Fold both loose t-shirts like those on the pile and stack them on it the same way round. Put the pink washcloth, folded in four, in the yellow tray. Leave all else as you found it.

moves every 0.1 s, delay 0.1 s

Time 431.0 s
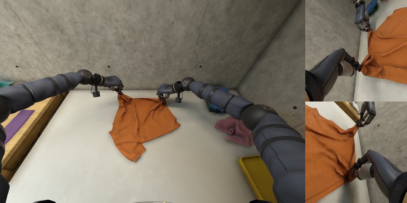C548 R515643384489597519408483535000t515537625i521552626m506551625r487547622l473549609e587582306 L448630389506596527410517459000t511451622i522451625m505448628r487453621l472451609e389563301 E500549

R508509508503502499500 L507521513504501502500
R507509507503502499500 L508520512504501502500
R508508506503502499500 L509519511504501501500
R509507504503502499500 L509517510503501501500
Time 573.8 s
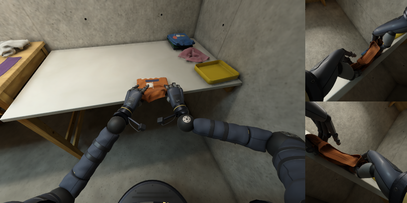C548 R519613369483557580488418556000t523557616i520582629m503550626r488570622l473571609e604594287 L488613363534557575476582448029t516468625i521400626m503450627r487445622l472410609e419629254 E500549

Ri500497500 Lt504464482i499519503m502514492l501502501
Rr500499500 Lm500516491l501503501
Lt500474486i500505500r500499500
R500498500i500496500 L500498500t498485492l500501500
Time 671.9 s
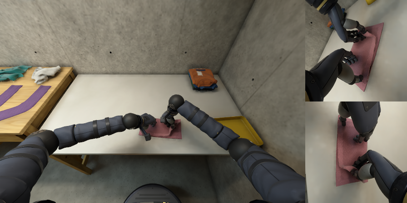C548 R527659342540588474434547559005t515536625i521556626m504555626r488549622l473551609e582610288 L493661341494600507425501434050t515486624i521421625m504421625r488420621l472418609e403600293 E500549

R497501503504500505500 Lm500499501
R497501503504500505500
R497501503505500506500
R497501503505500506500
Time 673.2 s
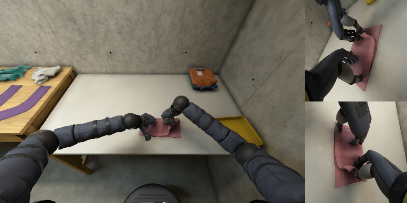C548 R526654344531593482430535562004t515537625i521556626m504556626r488549622l473551609e586610285 L493661341495600507425501434050t515486624i521421625m504421626r488420621l472418609e403600293 E500549

R501486500499500498500 Li500498500
R501486500
R500486500499500499500 Lt501498501
R499487500498500499500 Li500499501m500500501
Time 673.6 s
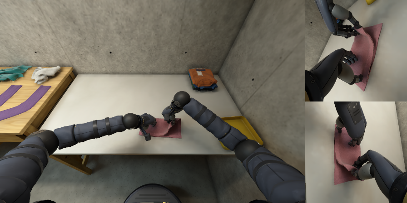C548 R527648343533592481431538562004t515537625i521556626m504556626r488549622l473551609e586608287 L493661341494600507425500434051t515486624i521420625m504420625r488420621l472418609e403600293 E500549

R498487501
R498488501499500499500
R498489500499500498500
R498493500 Lt501499499
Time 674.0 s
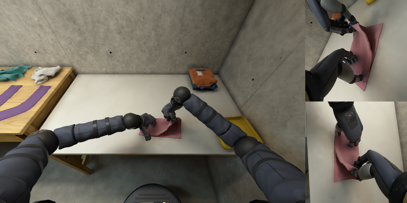C548 R526643343534591479432540561004t515537625i521556626m504555626r488549622l473551609e585607290 L493661341494600507425500434050t515485625i521420625m504421625r488420621l472418609e403599293 E500549

hold
hold
hold
R501500500t500501500i500501500m500501500r500503500l499503500
R502500499t500491500i500510500m499511500r499511501l497513502
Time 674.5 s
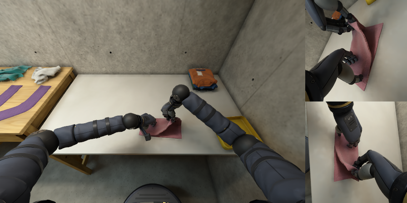C548 R526642343535591479432541561005t515536625i521557626m504556626r488550622l473552609e584606291 L493661341495600507425501434050t515485624i521420625m504421626r488420621l472418609e403600293 E500549

R503501498t500481500i500516500m500519500r500522501l498522501 Li499499500
R503501498t500478499i499518499m500521499r500524500l500523500
R503501499i500516499m500515499r501516499
R502501499m500508500r500510499l501510499 Lt501500500
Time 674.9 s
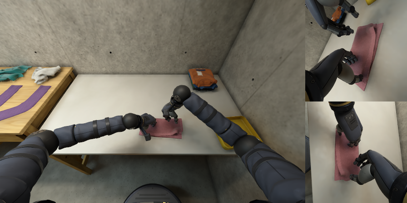C548 R527642342535591478432541561046t515516624i521576625m504577625r488574622l471576610e585607290 L493661341495600507425501434050t515485624i520420625m504421626r488420621l472418609e403600293 E500549

R502501499r500507499l501506499
R502501499i500501500
R503501499500500501500 Li501500500m501500499
R503501498
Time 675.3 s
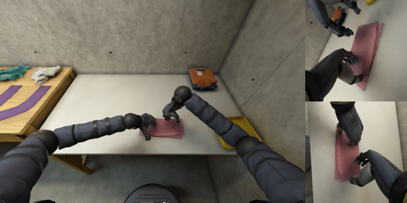C548 R528642342535591478432540561053t515513624i521580625m504581625r487581621l472582609e587607289 L493661341495600507425501434050t515485624i521421625m504421625r488420621l472418609e403600293 E500549

R503501498501501502500
R502501498502501502500
R503501498503501503500 Li500499501m500500501
R503500499503501503500 Lt500500501m499500501
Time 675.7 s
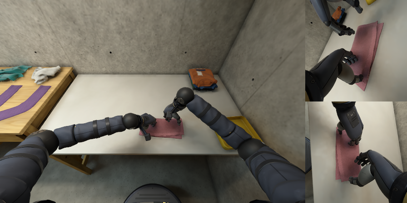C548 R529643341532593481431537563053t515513624i521580625m504581625r487581621l472582609e589608286 L493661341495600507425501434050t515486624i521421625m505421625r488420621l472418609e403599293 E500549

R503501499503502503500
R503502498503502503500
Li500499500
R501500500501500501500 Lm500499500
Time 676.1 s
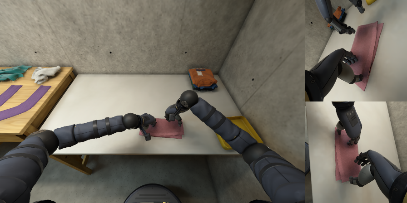C548 R530643340528595484431531566053t515513624i521580625m504581625r487581621l472582609e592609283 L493661341495600507425501434050t515485625i521421626m504421625r488420621l472418609e403600293 E500549

hold
R500500500 Lt500500499
R500501499500500501500 Li501499499
R502507496505500506500
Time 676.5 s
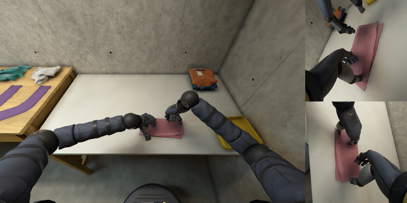C548 R530643340527595484431530566053t515513624i521580625m504581625r487581621l472582609e592609282 L493661341495600507425501434050t515485624i521421626m504421625r488420621l472418609e403600293 E500549

R505512492510500510500
R506514489511500512500
R506514490511500512500
R505514491510500511500
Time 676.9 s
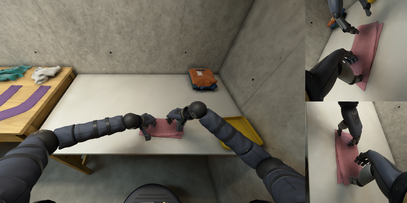C548 R531649337511599499428508569053t515513624i521580625m504581625r487581621l472582609e601612268 L493661341494600507425501434050t515486624i521420625m504420625r488420621l472418609e403600293 E500549

R503513492509500509500
R503513494507500508500 Lt500500501i500500501
R503512496506500507500
R503512497506500506500
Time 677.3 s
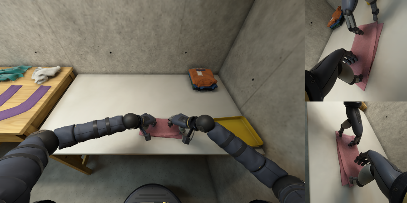C548 R532654334498599511428491569053t515513624i521580625m504581625r487581621l472582609e606612256 L493661341495600507425501434050t515485625i521421625m504420625r488420621l472418609e403600293 E500549

R502512498505500506500
R501511498504500505500 L499502500
R501510499504500504500 L499501500t501501500
R502510499504500503500 Li500499500
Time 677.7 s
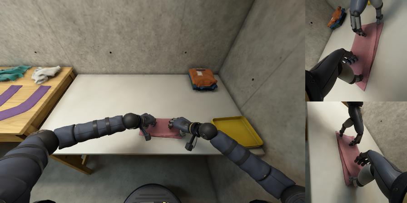C548 R532659334491598518429481568053t515513624i521580625m504581625r487581621l472582609e608613250 L493661341495600507425501434050t515485625i521421626m504420625r488420621l472418609e403599293 E500549

R501509499503500503500 L499500500
R500505500
Rt500500501 Lt500501499
R500505500 Lm500501500
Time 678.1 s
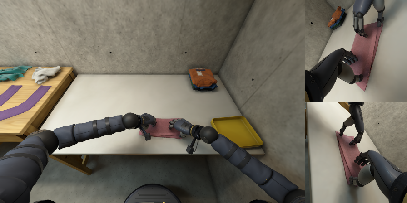C548 R533660334489597521429477567052t515513624i521580625m504581625r487581621l472582609e608613249 L493661341494600507425500434051t515486624i521420626m504420625r488420621l472418609e403599294 E500549

hold
L500501500
L499501500500501500500
L498501500500502500500i500501499
L498501500499503500500
L497501499499504500500
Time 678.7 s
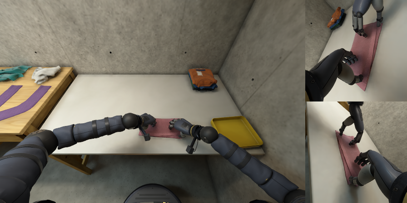C548 R533660334489597521429478567052t515514624i521580625m504581625r487581621l472582609e608613249 L492661341495600507424501435051t515486624i521420625m504421625r488420621l472418609e402599294 E500549

L496500499500504500500
Rt501499500 L496500499500504500500t499500501
L496501499500504500500i500501501e495493502
L496501499500505500500
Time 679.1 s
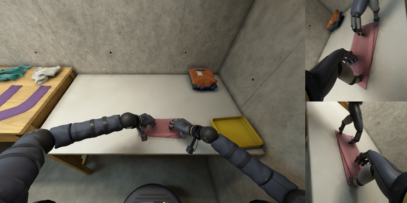C548 R533660334489597521429478567052t515514624i521580625m504581625r487581621l472582609e608613249 L491661340495600507420500440050t515486624i521421625m504421625r488420621l472418609e400596294 E500549

L496501500500504500500
L496501500500504501500
L497501500500503500500
Rt501499501 L498501500499502500500
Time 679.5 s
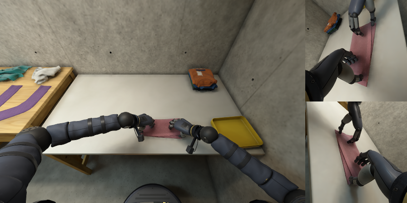C548 R533660334489597521429478567052t515514624i521580625m504581625r487581621l472582609e608613249 L489661340495600508416500445049t515485625i521421626m504421625r488420621l472418609e399594294 E500549

Lt499502500
R500505500 L499501501500501500500
hold
hold
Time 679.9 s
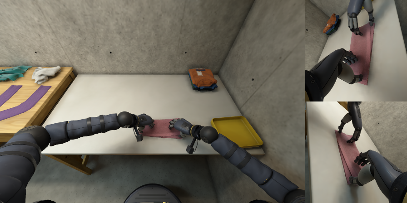C548 R533660334489597521429478567052t515514625i521580625m504581625r487581621l472582609e608613249 L489661340496600508416500446050t515486625i521420626m504421625r488420621l472418609e398594294 E500549

Rt501498500
R500504500t501493500i500505500m500505500r500505500l500506500 L500499500t500501499
R499497501499499499500t501482499i500514500m500513500r500513500l501509499 L499494500
R498490501498498498500t501479499m500513500r500513500l501509498 L498488501
R497486502498497498500t500481498r500508500l500506498 L497484501
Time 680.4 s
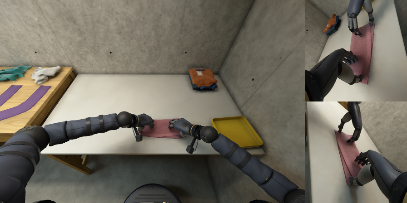C548 R532659334490598519428479567070t516504625i521590626m504589626r487590622l473590609e608612250 L489659339496600507416500446050t515486624i521421626m504421625r488420621l472418609e397593294 E500549

R496487502498495498500t499496500l499505498 L495483500t500499501
R493489503497492497500t499504500 L491483500500498499500i500499500
R490492504497490497500t499507501 L486482501501497498500
R486493506498487496500 L479483502501495497500
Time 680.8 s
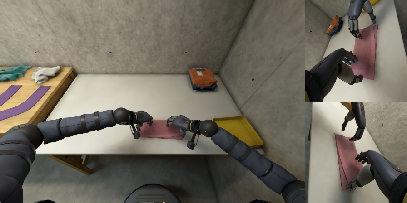C548 R530654335492599515422485560083t515496624i521594625m504594626r487595622l472596607e608610258 L486652340496600508417501445050t515486625i521421626m504421625r488420621l472418609e392589293 E500549

R483494507499484496500 L473482503502493496500
R481494507499483496500l501499500 L469483503503492496500
R481495507499483496500 L467483503503491495500
R482497507499483496500l501500500 L467484503503491495500
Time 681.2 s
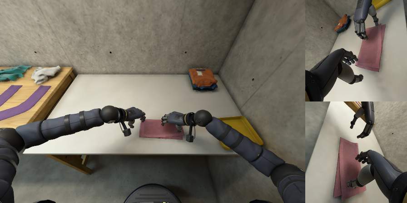C548 R523651337495599512409491541080t515499624i521594625m504594626r487595622l472595607e604608270 L474644341501599511423508437050t515486625i521421626m504421625r488420621l472418609e382585284 E500549

R483498506499485497500l500501500 L468484503503492496500
R485500504499487497500 L470485504503494496500
R487502503499489498500 L470486505503494497500
R488504503500490498500 L470486505504494497500e483482481
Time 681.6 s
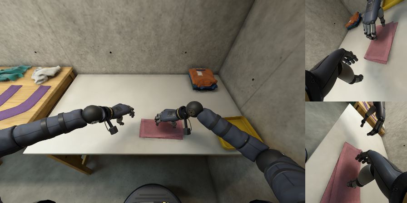C548 R516651340498600509402496520080t515499624i521594625m504594626r487595622l473596607e598607279 L460637343506598516431516429050t515486625i521420626m504421625r488420621l472418609e373579275 E500549

R489506503500491498500 L469487505504495497500
R490508503500492498500 L468488505503495497500
R491508502500493498500 L471489505503495497500
R495505500500496499500 L483494503
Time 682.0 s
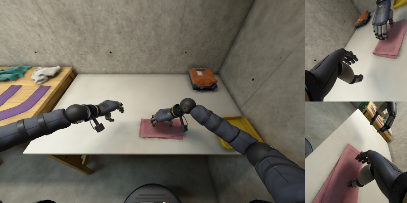C548 R512654341500600509400499507080t515499624i521594625m504594626r487595622l473596607e592607284 L447631346509597522438523425050t515486625i521420626m504421625r488420621l472418609e367571266 E500549

R498501500 L495498501
hold
R501500500500500500500
hold
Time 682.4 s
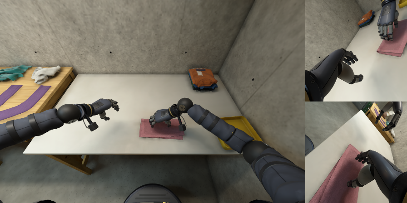C548 R511654341500600509400500505080t515499624i521594625m504594626r487595622l473596607e592607284 L444630346510597523440524424050t515486625i521420626m504421625r488420621l472418609e366571265 E500549

hold
R502503500500499500500
R505507501500498501500
R506510501500498501500
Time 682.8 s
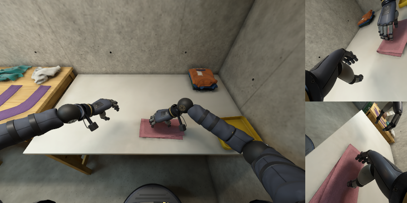C548 R511655341500600509400500503080t515499624i521594625m504594626r487595622l473596607e592607284 L444630346510597523440524424050t515486625i521420626m504421625r488420621l472418609e366571266 E500549

R504509501500498501500
R502507500
R501506500
R500506500
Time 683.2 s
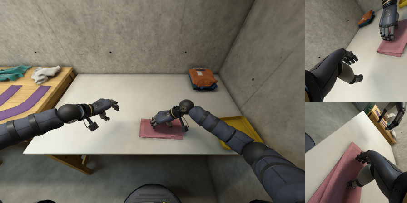C548 R513659341499600509400499501080t515499624i521594625m504594626r487595622l473596607e592608283 L444630346510597523440524424050t515486625i521420626m504421625r488420621l472418609e366571266 E500549

R500505500
R500504500
R500504500
hold
